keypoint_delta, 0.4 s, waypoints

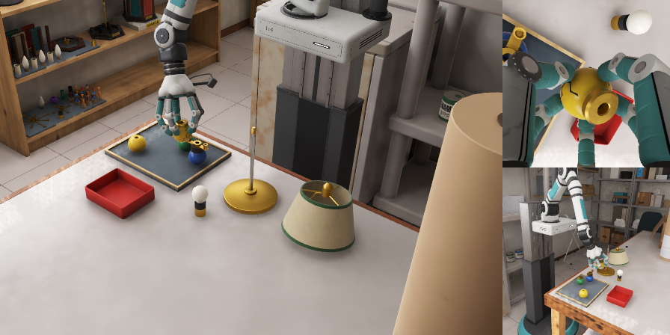R -157 845 1399, 14 87 -47, -84 -14 -52, 47, tips 0 -31 146, 30 -10 146, 19 25 146, -18 25 146, -30 -10 146. Base. Camera 1005, 2 57 82, 100 -4 0

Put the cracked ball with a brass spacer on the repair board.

R440566531476498485495502510t500521489i473509485m482477484r517475484l528508485 B500500500
